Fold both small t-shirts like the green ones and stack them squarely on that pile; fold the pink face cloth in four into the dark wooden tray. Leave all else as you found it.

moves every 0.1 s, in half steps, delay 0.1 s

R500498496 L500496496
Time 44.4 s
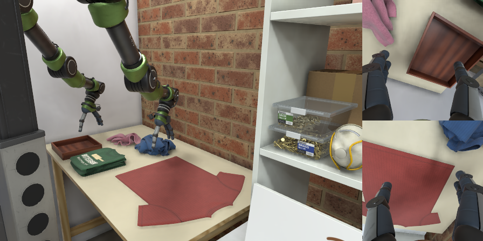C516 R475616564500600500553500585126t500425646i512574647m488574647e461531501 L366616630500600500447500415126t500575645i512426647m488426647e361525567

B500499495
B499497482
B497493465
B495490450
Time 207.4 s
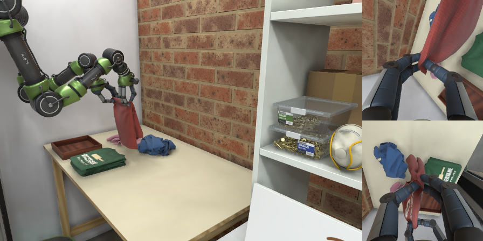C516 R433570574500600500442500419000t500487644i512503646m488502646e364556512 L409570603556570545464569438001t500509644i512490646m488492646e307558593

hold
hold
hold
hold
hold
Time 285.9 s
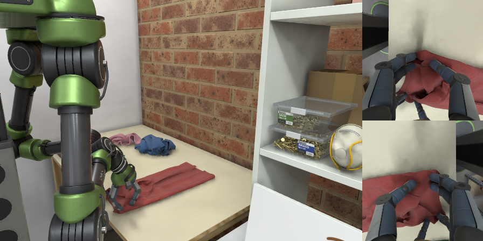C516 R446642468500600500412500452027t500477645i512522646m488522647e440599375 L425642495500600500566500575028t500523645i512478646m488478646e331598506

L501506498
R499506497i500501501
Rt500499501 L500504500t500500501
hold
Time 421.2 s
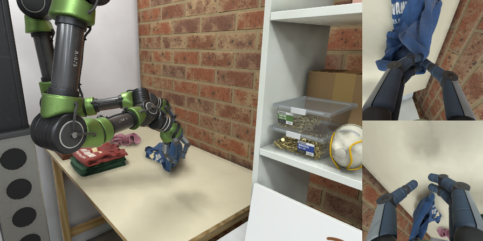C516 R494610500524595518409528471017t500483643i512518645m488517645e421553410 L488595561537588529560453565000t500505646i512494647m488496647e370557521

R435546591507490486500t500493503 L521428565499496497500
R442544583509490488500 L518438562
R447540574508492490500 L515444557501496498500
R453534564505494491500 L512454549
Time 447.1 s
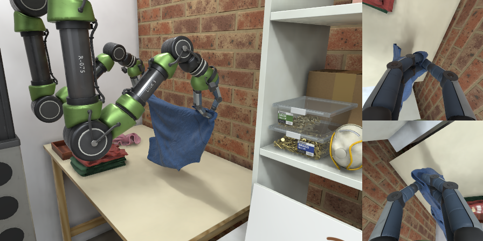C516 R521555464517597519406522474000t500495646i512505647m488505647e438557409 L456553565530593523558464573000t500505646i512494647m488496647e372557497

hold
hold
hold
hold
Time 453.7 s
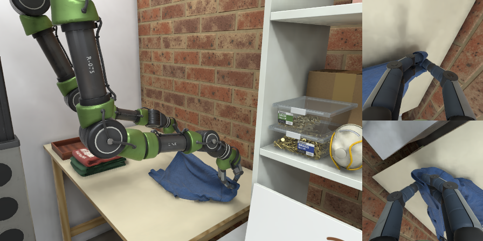C516 R545626476521595523407527475000t500495646i512505647m488505647e446557414 L495626584537588529554454570000t500505646i512494647m488496647e397552512

B514504500
B526508499
B535511499
B539512499
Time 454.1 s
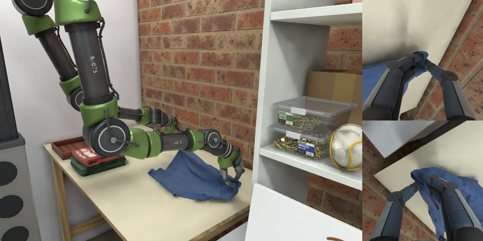C516 R548625480521595524407527475000t500495646i512505647m488505647e450557419 L498625587537588530554454570000t500505646i512494647m488496647e401552517

L502506507500500500500 B536511499
B526508499
B511504499
R490490486503500499500
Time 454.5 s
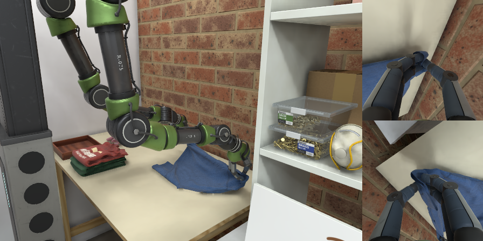C516 R559627495521595522407526475000t500495646i512505647m488505647e458557432 L509627603536589529555455570000t500505646i512494647m488496647e409552530

hold
R496496492
hold
hold
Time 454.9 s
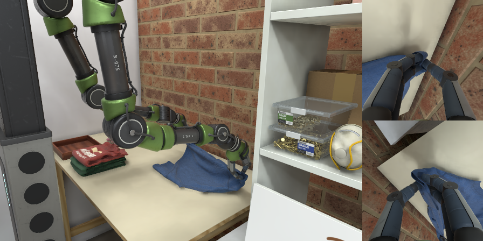C516 R557625492522595524407527475000t500495646i512505647m488505647e458557431 L507625600537588530555453570000t500505646i512494647m488496647e409552530

hold
hold
hold
L494492493
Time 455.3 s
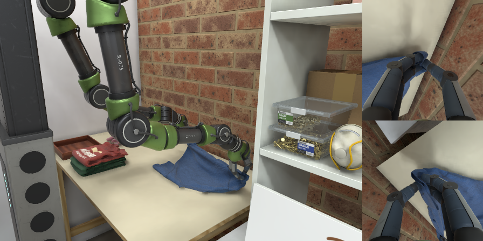C516 R558626494521595523407527475000t500495646i512505647m488505647e458557432 L508627602537588529555454570000t500505646i512494647m488496647e410552531

hold
hold
hold
hold
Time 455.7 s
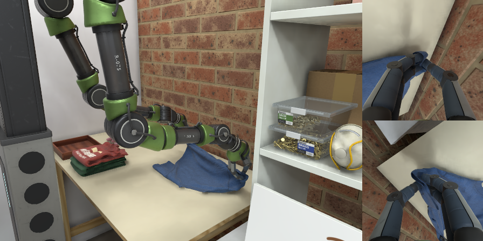C516 R557626493521595524407527475000t500495646i512505647m488505647e458557432 L508626601537588529555454570000t500505646i512494647m488496647e409552530

L498498499
hold
hold
hold
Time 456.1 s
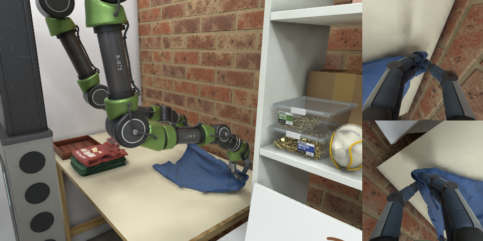C516 R558626494521595523407527475000t500495646i512505647m488505647e458557432 L508626601537588529555454570000t500505646i512494647m488496647e409552530

hold
hold
R509508503503500499500 L500506500
R521518506504502495500 L501516498501500498500
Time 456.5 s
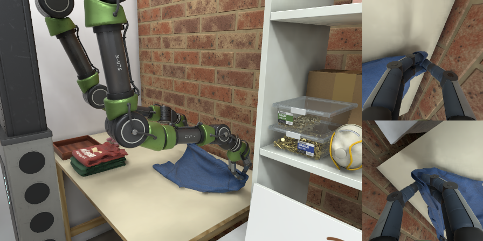C516 R558626494521595523407527475000t500495646i512505647m488505647e458557432 L508626601537588529555454570000t500505646i512494647m488496647e409552530

R537528509507502494500 L503526497
R548536514507502492500 L506534496503500497500
R554540516508502490500 L506538496
R556542516508504490500 L507540494
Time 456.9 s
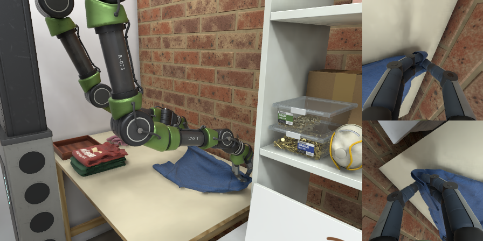C516 R562629495523594525407529477000t500495646i512505647m488505647e463556434 L508629601538588530554453570000t500505646i512494647m488496647e411551531

R550538514507504492500 L506534496501500498500
R540530513507502494500 L504528495501500498500
R525518507 L501516496
R512508502503500497500 L499508497501500498500
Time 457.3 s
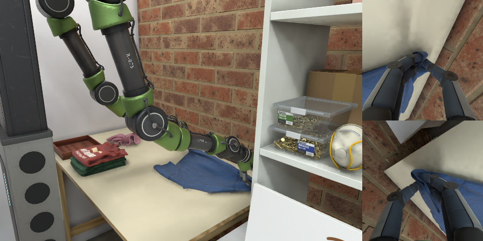C516 R572637498529591529409535480000t500495646i512505647m488505647e472554439 L510636601538587531554452569000t500505646i512494647m488496647e416549534

hold
hold
R498496499
hold
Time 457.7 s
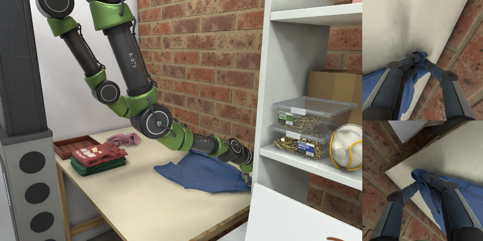C516 R574638498530591530409536480000t500495646i512505647m488505647e474553440 L510637600539587531553451569000t500505646i512494647m488496647e417548534

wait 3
Rt500532478
Rt500527482i500480488m500479488 Lt500474482i500520488m500520488
Rt500507493i500496495m500496495 Lt500493493i500504495m500503495
Rt500488499i500512499m500512499 Lt500513499i500489499m500487499
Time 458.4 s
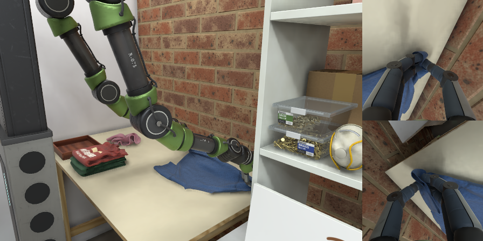C516 R574638499530590530409537481000t500495646i512506647m488505647e474553440 L510637600539587531553451569000t500505646i512494647m488496647e417548534

Rt500482500i500516500m500517500 Lt500518500i500484500m500482500
Rt500480502i500517501m500518501 Lt500520501i500483501m500481501
Rt500489501i500510501m500511501 Lt500511501i500490501m500489501
Rt500497500i500503500m500503500 Lt500503501i500497501m500497501
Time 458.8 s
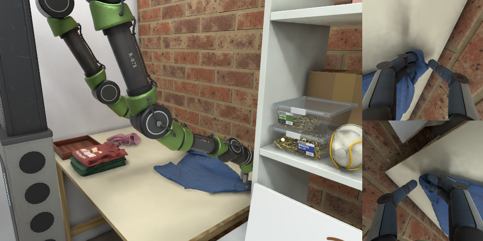C516 R574638499530590530409537481026t500478645i512521646m488521646e474553440 L510637600539587531553451569026t500522645i512479646m488479646e417548534

hold
Rt500501500 Li500501500
L499496497t500499500m500501500
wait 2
R498496499 L496496499
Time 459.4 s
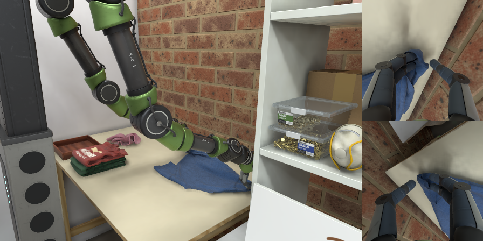C516 R574638499530590530409537481028t500477645i512522646m488522647e474553440 L510637600539587531553451569028t500523646i512478647m488478647e417548534

hold
hold
L498496499
L498494499
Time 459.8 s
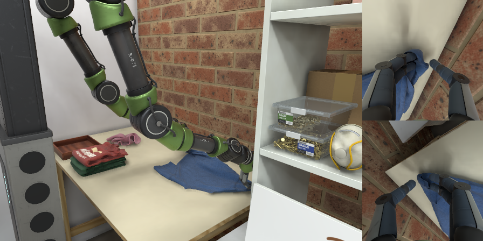C516 R574638499530590530409537481028t500477645i512522646m488522647e474553440 L510637600539587531553451569028t500523646i512478647m488478647e417548534

R499496497
hold
hold
hold
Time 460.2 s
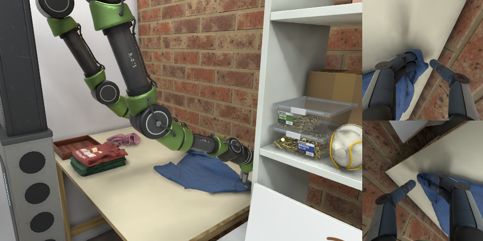C516 R574638499530590530409537481028t500477645i512522646m488522647e474553440 L510637600539587531553451569028t500523646i512478647m488478647e417548534

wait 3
R496496499
L498496499
hold
hold
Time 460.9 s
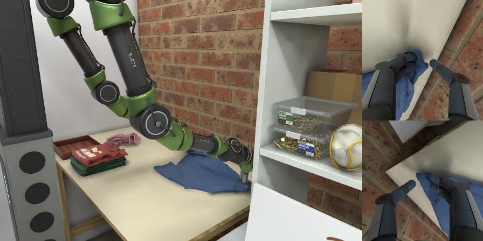C516 R573638498530590530409537481028t500477645i512522646m488522647e474553440 L510636600539587531553451569028t500523646i512478647m488478647e417548534

hold
hold
R496478499497500501500 L492478493499500502500
R492458497495500502500 L488458487
R487444495492500504500 L484444479498500506500
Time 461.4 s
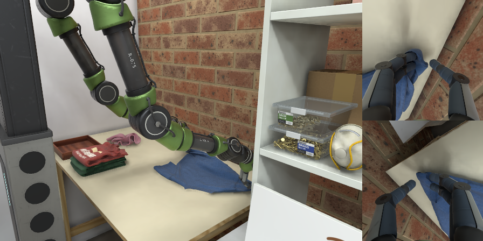C516 R573636498530591530409536480028t500477645i512522646m488522647e473554440 L510635600538587531554452569028t500523646i512478647m488478647e416549534

R481442493492498504500 L481438472496500505500
R479450492492498505500 L477446459493500508500
R477464492489496507500 L473460447492502510500
R474474490488496508500 L468470431491504514500
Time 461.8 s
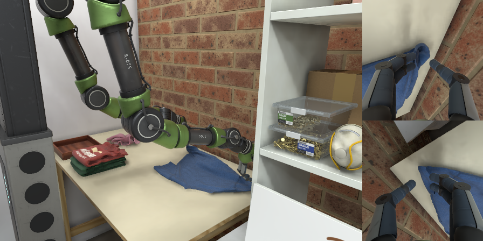C516 R571628497527593526408533478028t500477645i512522646m488522646e469555437 L506626595536589529555455571028t500523646i512478647m488478647e407553528

R469480491486496510500 L463476416490504516500
R464482489485496512500 L457480397487504519500
R458484487485496512500 L454482383484504520500
R457488484485496512500 L450486375484504522500
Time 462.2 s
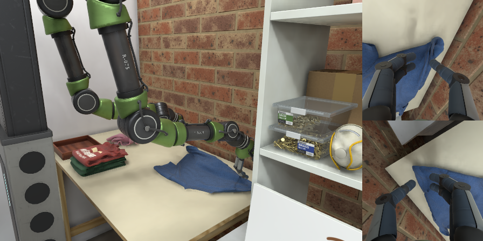C516 R566625495522596519407526474028t500477645i512522646m488522646e466555436 L501622581528593523559464572028t500523646i512478647m488478647e399555522

R456492486484496513500 L449490372484504522500
R456496486486494514500 L451494378484502522500
R458496487486494514500 L455498385484502520500
R462498488489494513500 L460502396484500520500
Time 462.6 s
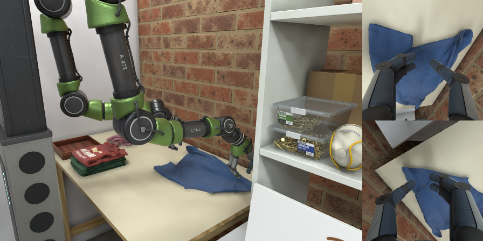C516 R559623493514598511406517470028t500477645i512522646m488522646e463556435 L492621561517598514564478574028t500523646i512478647m488478647e390557516

R464500489490494511500 L461508403485500518500
R466502489490496511500 L466510413486500516500
R467502490492496510500 L468512420488500515500
R469504491493496508500 L471512429489500513500
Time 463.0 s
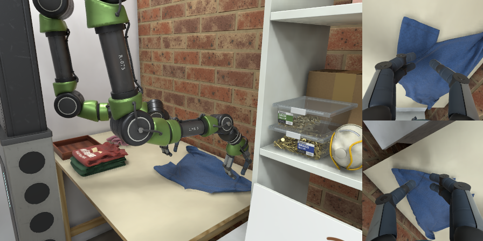C516 R553624491507600505406509466028t500477645i512522646m488522646e461556434 L486622545507600506566490575028t500523646i512478647m488478647e386557515

R471504492493496508500 L475514435489500513500
R479502494 L481510453
L489506472495500507500
L493502489
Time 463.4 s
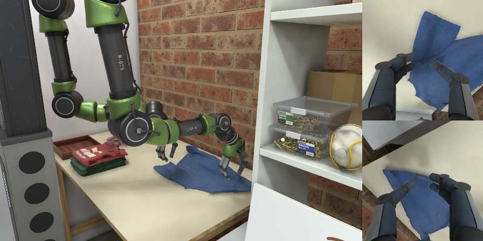C516 R549624490503600502407504464028t500477645i512522646m488522646e460556434 L483624535501600501566498575028t500523646i512478647m488478647e385557514

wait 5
L500500500
hold
hold
hold
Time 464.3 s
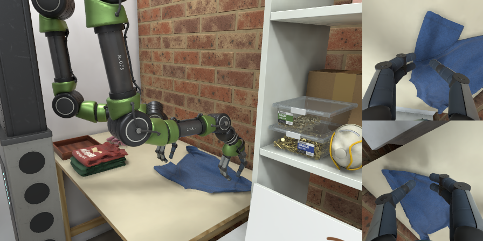C516 R548624490503600502407504464028t500477645i512522646m488522646e460556433 L482625535500600501566500575028t500523646i512478647m488478647e385557514

R509510510499500502500t500501500 L502510494498502499500t500499500i500501500m500501500
R520522522499500504500t500505498i500497499m500496499 L504522489498504499500
R530536534498500506500t500501500i500499500m500499500 L508538484498506499500
R533550538498502506500t500504499i500497499m500496499 L511550483498506499500
